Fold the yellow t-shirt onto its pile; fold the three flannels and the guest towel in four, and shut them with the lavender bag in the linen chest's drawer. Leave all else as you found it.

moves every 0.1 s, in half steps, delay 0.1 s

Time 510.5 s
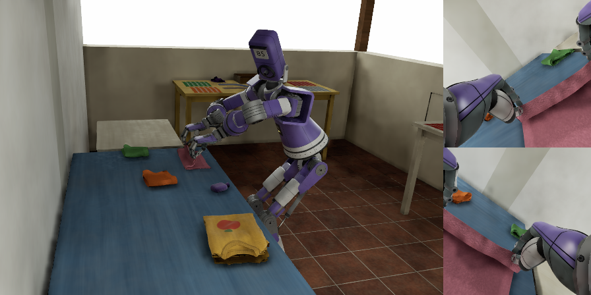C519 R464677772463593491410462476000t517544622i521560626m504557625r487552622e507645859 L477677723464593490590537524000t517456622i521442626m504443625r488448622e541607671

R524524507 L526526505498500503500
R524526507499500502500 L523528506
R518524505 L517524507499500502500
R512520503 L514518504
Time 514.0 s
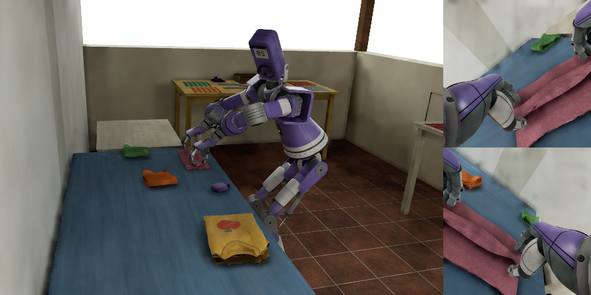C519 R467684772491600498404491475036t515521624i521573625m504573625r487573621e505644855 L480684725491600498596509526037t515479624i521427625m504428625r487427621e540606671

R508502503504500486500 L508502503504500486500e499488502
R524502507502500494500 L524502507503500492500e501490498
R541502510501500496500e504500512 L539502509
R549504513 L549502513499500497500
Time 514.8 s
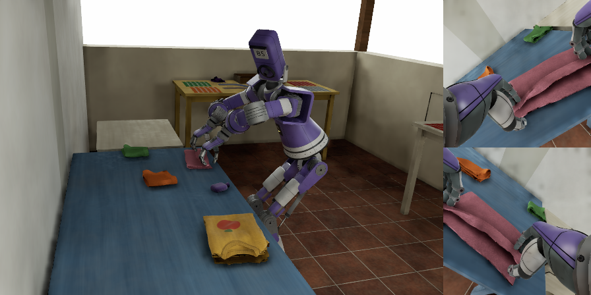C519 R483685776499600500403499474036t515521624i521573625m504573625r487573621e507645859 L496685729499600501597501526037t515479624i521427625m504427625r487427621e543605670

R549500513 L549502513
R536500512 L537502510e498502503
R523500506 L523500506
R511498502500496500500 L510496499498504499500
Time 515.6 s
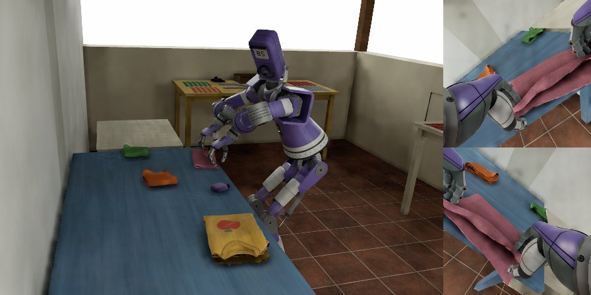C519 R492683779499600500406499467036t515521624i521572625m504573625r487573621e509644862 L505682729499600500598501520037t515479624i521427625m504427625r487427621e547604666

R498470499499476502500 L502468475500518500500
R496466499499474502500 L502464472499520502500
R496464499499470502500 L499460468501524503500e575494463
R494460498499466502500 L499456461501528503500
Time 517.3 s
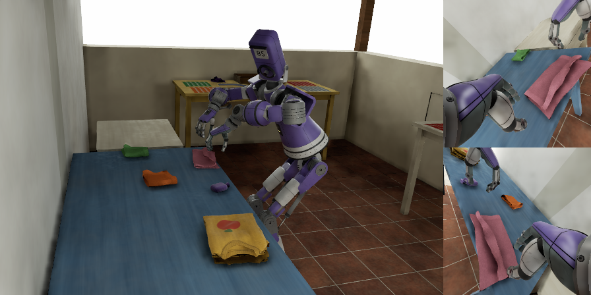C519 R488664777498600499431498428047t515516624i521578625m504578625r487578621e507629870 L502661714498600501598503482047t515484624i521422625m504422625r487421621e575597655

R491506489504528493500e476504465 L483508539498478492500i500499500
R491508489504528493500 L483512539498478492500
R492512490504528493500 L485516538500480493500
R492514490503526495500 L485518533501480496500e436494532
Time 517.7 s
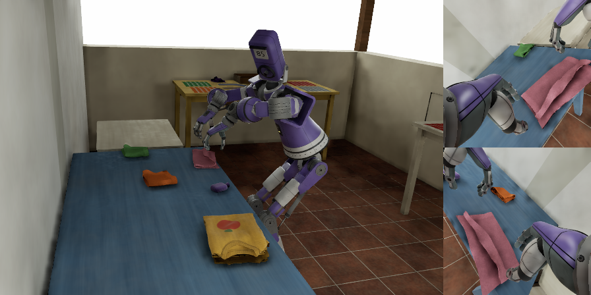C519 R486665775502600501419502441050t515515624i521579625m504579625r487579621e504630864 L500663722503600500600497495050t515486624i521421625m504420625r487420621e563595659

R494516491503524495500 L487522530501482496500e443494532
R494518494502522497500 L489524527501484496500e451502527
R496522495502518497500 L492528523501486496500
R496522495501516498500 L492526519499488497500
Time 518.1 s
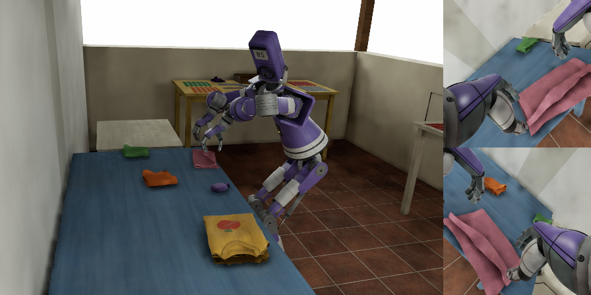C519 R485669774506600503409507458050t515514624i521579625m504580625r487579621e501634857 L497668729507600501599493510050t515486624i521421625m504420625r487420621e549595666

R498530499499514497500 L496534514499488497500
R498530499500510500500 L496536509500490500500
R500542500500508500500 L499546509500492500500
R501550498500506500500 L499552504500494500500
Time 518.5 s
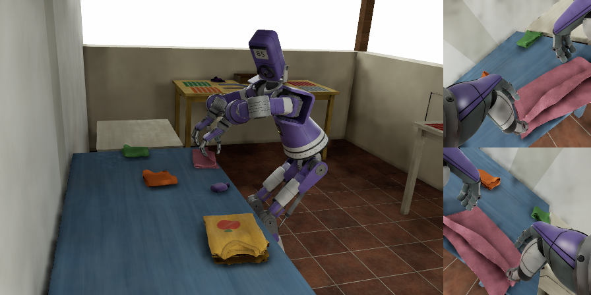C519 R485675773508600502406508467050t515514624i521579625m504580625r487579621e502638855 L496676732509600502598491518050t515486624i521421625m504420625r487420621e543600670

R500548500500504500500 L499546502e485526512
R500536500 L500536500500498500500e491518506
R500520500 L500520500e495510504
hold
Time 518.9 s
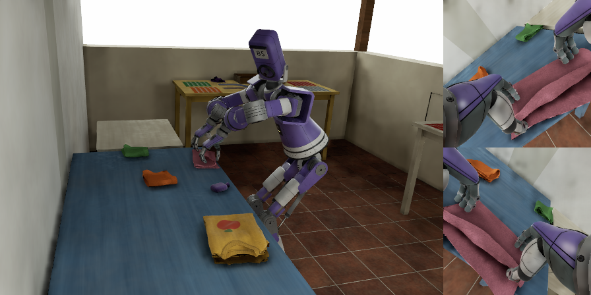C519 R485684773508600502405508469050t515514624i521579625m504580625r487579621e503641855 L496684732509600502598491520050t515486624i521421625m504420625r487420621e541604671

hold
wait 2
R500502500 L500500500
L500502500
R500504500
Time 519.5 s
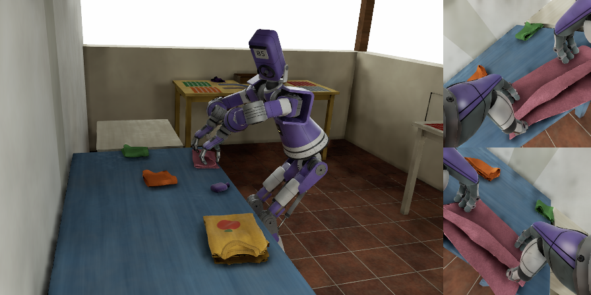C519 R485685773508600502405508469050t515514624i521579625m504580625r487579621e504641856 L496685732509600502598491520050t515486624i521421625m504420625r487420621e541605671

L502504501
R500502500
R500502500
L500502500
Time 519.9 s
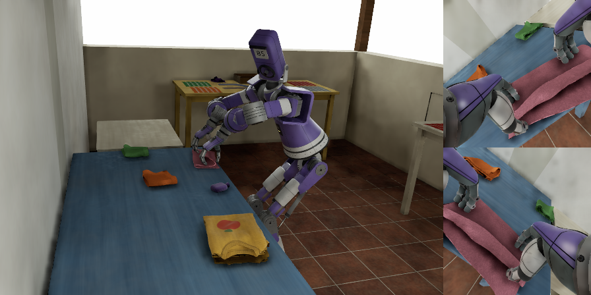C519 R485685773508600502405508469050t515514624i521579625m504580625r487579621e504642856 L496685732509600502597491520050t515486624i521421625m504420625r487420621e541605671

R500504500 L500504500
L500504500
R497502501 L497504501
R492502497 L494502498
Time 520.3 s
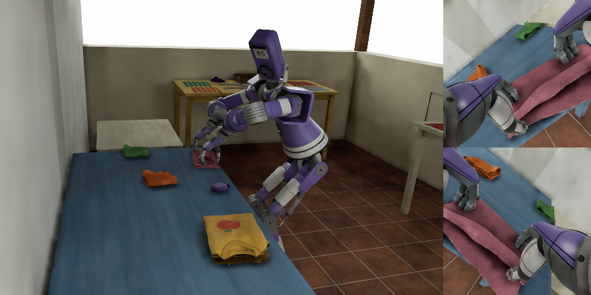C519 R485686773508600502405508469050t515514624i521579625m504580625r487579621e504642856 L496686732508600502598491520050t515486624i521421625m504420625r487420621e541605671

R483502496 L488502497m501500500
R476502493i500501500 L482502495i500499500
R469502492 L477502494
R466504490 L476502493
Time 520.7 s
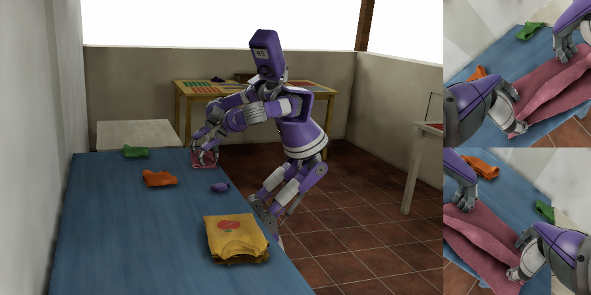C519 R480686772508600502405508469050t515514624i521579625m504579625r487579621e503642854 L493686731508600502598491520049t515486624i521422625m504421625r487420621e540605672

R464504488 L474504492i500498500m500499501
R463504490 L474504492
R462504489i501502501m500501501 L474502492
R462504489 L474504492
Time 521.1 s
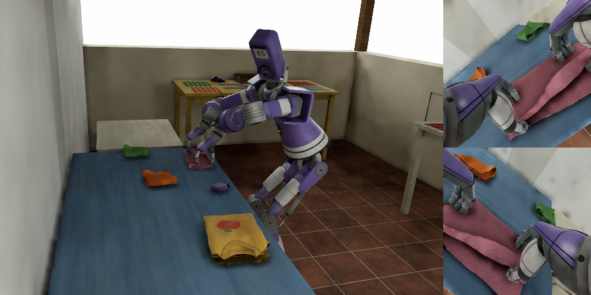C519 R472686770508600502405508469049t515514624i521578625m504578625r487579621e502641852 L487686730508600502598491520049t515486624i521421625m504422625r487420621e540606672

R462504489 L473504494m499498501
R463506490501502498500m500502501 L471504493i500498501
R463506490i500503500 L471504493m499497501
R462506489i500504500 L474504492
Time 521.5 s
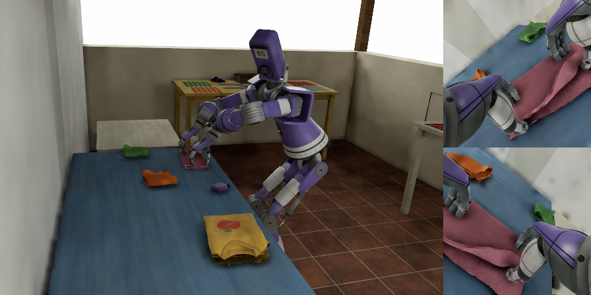C519 R466686768508600502405508470049t515514624i521578626m504578625r487579621e501641849 L482686729508600502598492520049t515486624i521421626m504422625r487420621e539606673

R462506492 L474504492i501497500m500496500
R467506492m499503500 L474504492
R471506493i500504500 L480504494
R480506494 L486504496i500498500
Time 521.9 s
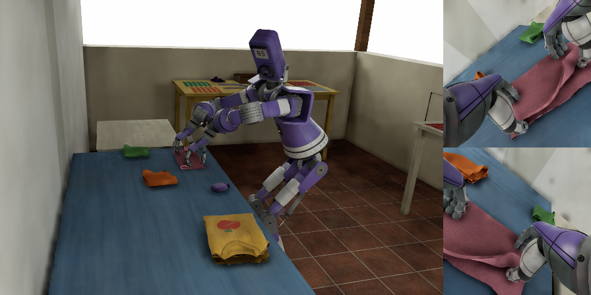C519 R458686766508600502405508470049t515514624i521578625m504579625r487579621e499640845 L477686727508600502598492520051t515486624i521420626m504420625r487420621e537606674

R486504496m500503501 L489504498
Ri500504500 Li500499500
Ri500504500 Lm500498501
hold
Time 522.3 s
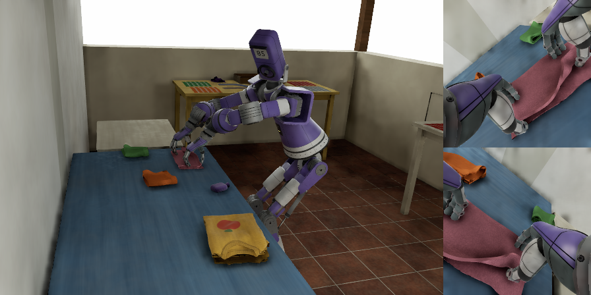C519 R456686765508600502405508470050t515514624i521580625m504580625r487580621e498640844 L475686727508600502598492520051t515486624i521420626m504420625r487420621e537606675

Lm501498501
hold
Li500499500
R499502502500500500500 Li499500500
R499498502i501502500
R501496503501500503500
R503494502m500501500
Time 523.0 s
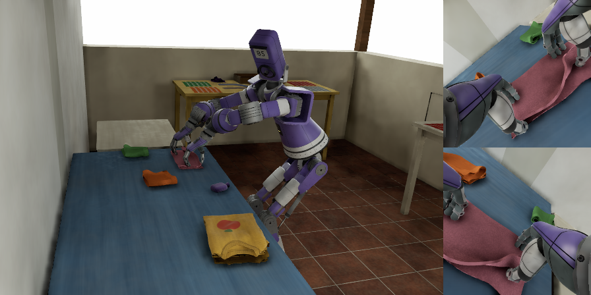C519 R456686765507600502405508470052t515514624i521581625m504581626r487580621e498640844 L475686727508600502598492520051t515486624i521420625m504420625r487420621e537606675

R505496503499500502500 Lm500498500
R507496504499500502500i500498500m500499500
R516498506t500502500i499499500r500498500
R523500508501500503500t501509499i499495500m500497499r500496500 Li501500500
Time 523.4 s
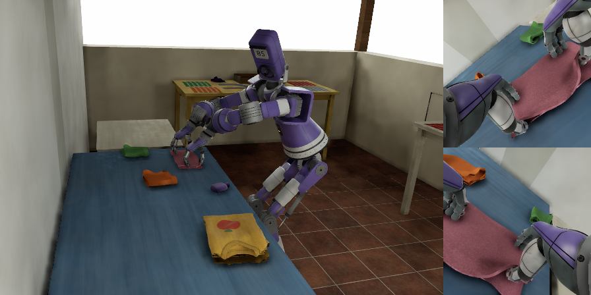C519 R457685766505600502405506470052t515514624i522581625m504581626r487580621e499640846 L475686727508600502598492520051t515486624i521420625m504420625r487420621e537606675

R528502512t500499500i500499500m500498499r500501500 Lm500498501
R536502512499500502500t500498500m500499500r500502500
R540500512i500501500
R542500513t500498500 Li500501500
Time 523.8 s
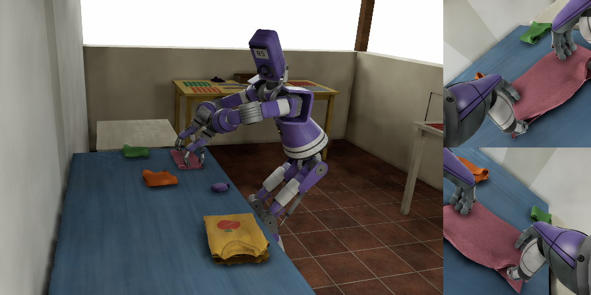C519 R463685768504600502405504470048t515516624i521579625m504579625r487579621e501641849 L475686727508600502598492520051t515486624i521420625m504421625r487420621e537606675

R540502512
R536502512e506498516
R537500510500500500500 Lm499498501
R535500509
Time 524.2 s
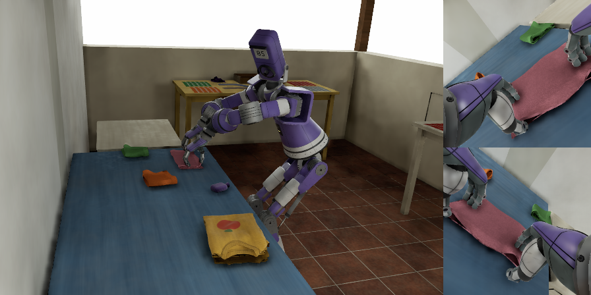C519 R471685770504600501405504470050t515514624i521579625m504579626r487580621e503642853 L475686727508600502598492520050t515486624i521421625m504421625r487420621e537606675

R535502509
R534500510
R532500509
R529502507 Lm500498500
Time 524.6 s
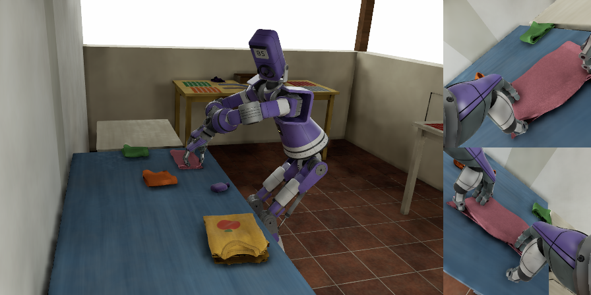C519 R480685773503600501405503470050t515514624i521579625m504579626r487580621e505643856 L475686727508600502598492520050t515486624i521421625m504421626r487420621e537606675

R521500504
R514500504
hold
hold
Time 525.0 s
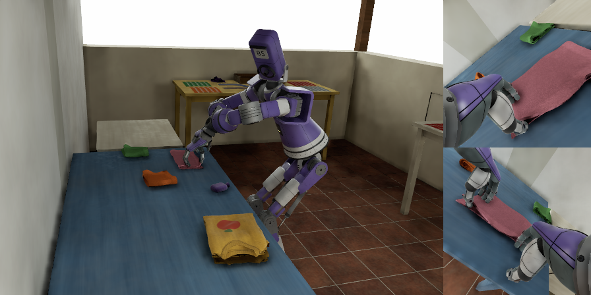C519 R484685774503600501405504470050t515514624i521579625m504579626r487580621e506644857 L475686727508600502598492520050t515486624i521421625m504421625r487420621e537606675

hold
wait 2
R499500497
hold
Li500501500
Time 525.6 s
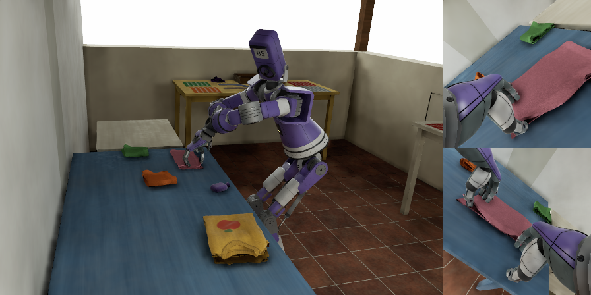C519 R484685773504600501405504470050t515514624i521579625m504579626r487580621e505644856 L475686727508600502598492520050t515486624i521421625m504421625r487420621e537606675

Lm500498501
hold
R500498500500498500500i500499500 L501502498t500496500i500504500m500502501r500503500
R502490501499494502500 L502490497500502500500t500495500i500505500m500505500r500505500
R504480501498490503500 L502474494500504500500t500495500i500505500m500505500
R507468500499486504500 L501458491499508502500t500496500i500504500m500505500r500505500
R507462500499482504500e491474513 L501450488499512504500t501493499i500504499m500502499r500506500
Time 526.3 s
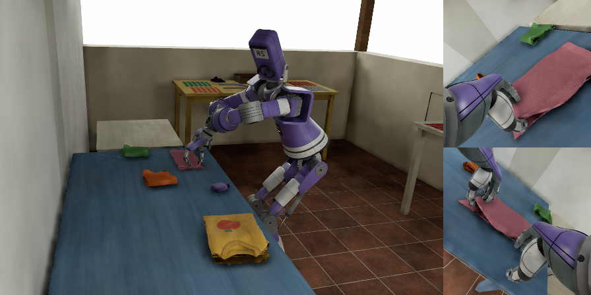C519 R484683774502600501406502466050t515514624i521579625m504579626r487580621e506643857 L475684726508600502598492519042t515482624i521425625m504425626r487424621e538605674

R507464497498476503500 L502452482499514504500t501482496i500510498m500505498r500506500e529468478
R503468495499474502500 L504456479501516503500t500498500i500501500m500502500r500501500
R502470494499474502500 L503456473501518503500t499505501i500498501m500500501r500498500
R500474493500474500500 L504460469501520503500r500497500
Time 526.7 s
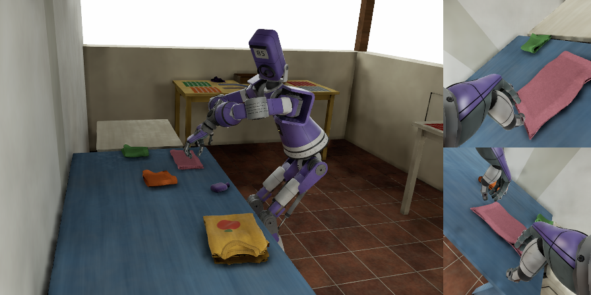C519 R486674773499600500414499449050t515514624i521579625m504579626r487580621e504636861 L476672722505600501600495507027t515472623i521431625m504429625r487430621e546598668

R498474492500474500500 L505462467501520503500
R497474491499474502500 L505464463501522503500
R498478489497474501500 L506468458501524503500
R497480486498474499500 L507470454499524502500
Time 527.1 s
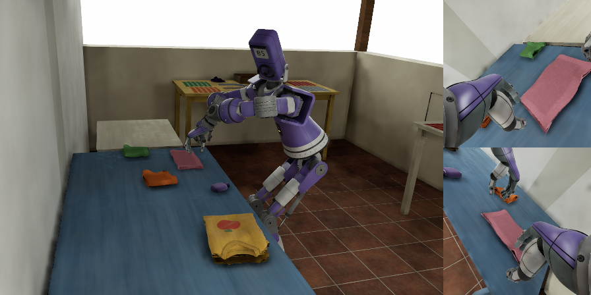C519 R485669771499600499425499434050t515514624i521579625m504579626r487580621e504632863 L477664715503600500600498492036t514479624i521428625m504428626r487427621e555595662

R496482485500474500500 L508472452500526500500
R494484484500472500500 L508476448502528501500
R494486484500472500500 L508478445501528503500e543502483
R492490483500474500500 L510482442499530502500e542502484
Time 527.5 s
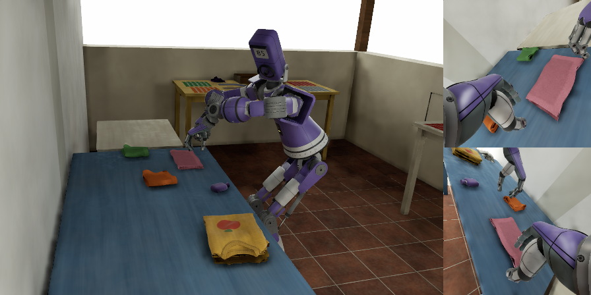C519 R484665768499600499440499420050t515514624i521579625m504579626r487580621e503630862 L478659704501600500596499473036t514479624i521428625m504428626r487427621e564595658

R491492482500476500500 L510488445500530500500e532508488
R489494483498480499500 L507494450500526500500
R490498486498484499500 L506498458500522500500
R492500490500488500500 L506500470500516500500
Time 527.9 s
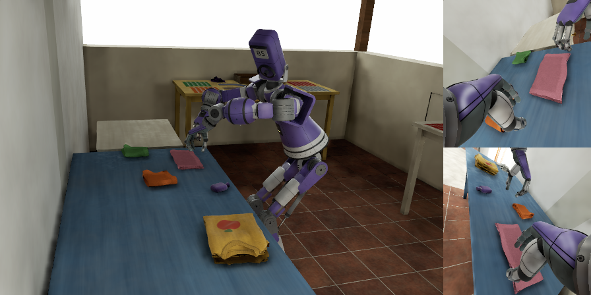C519 R482664764499600498454498411050t515514624i521579625m504579626r487580621e501629860 L480657693501600500589500455036t514479624i521428625m504428626r487427621e570598656

hold
L501500496
hold
hold
hold
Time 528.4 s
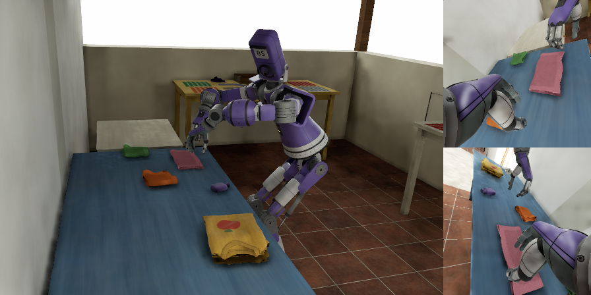C519 R482664763499600499458499409050t515514624i521579625m504579626r487580621e501629859 L480656690501600500587500450036t514479624i521428625m504428626r487427621e570598656

R501500498t500501500m500499500r500499500
R499500490500496500500 L500498500500502500500
R498502482500490500500 L499498497
R496502471500484500500 L498500492500502500500
R494504462500478500500 L498502489500502500500
